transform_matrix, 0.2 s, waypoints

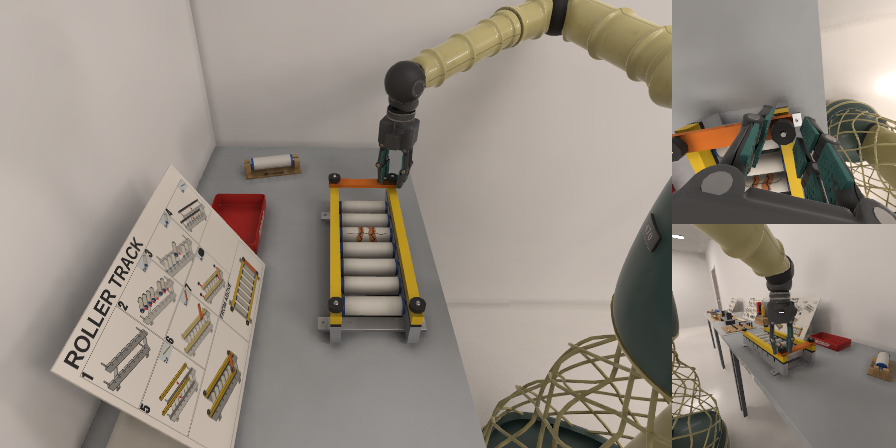R 634 -288 116, 0 0 -100, -100 10 0, 37. Base. Camera 466 578 665, 26 -73 -63, -93 -36 2
matrix: -0.099 -0.995 0.003 0.634 -0.995 0.099 0.002 -0.288 -0.003 -0.003 -1.000 0.116; gripper: 0.037
base: 0.000 0.000 0.000

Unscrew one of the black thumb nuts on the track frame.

matrix: -0.098 -0.995 0.003 0.634 -0.995 0.098 0.003 -0.288 -0.004 -0.003 -1.000 0.115; gripper: 0.000
